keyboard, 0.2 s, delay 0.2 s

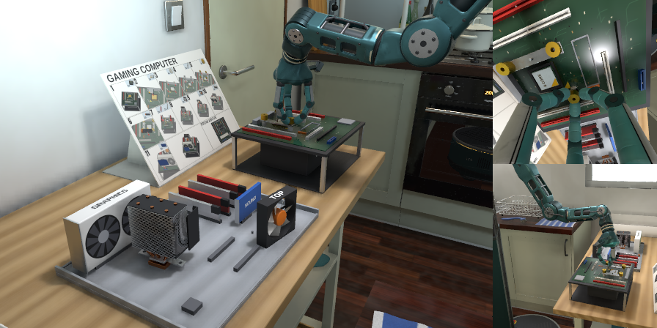R 114 344 1064, 0 100 0, 14 0 -99, 16, tips 0 -18 152, 14 8 153, -12 7 153. Base. Camera 488, 0 41 91, 100 0 0

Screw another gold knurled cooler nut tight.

> e24 x16 thumb 0 3 -2 index -3 -2 -2 middle 4 -2 -2
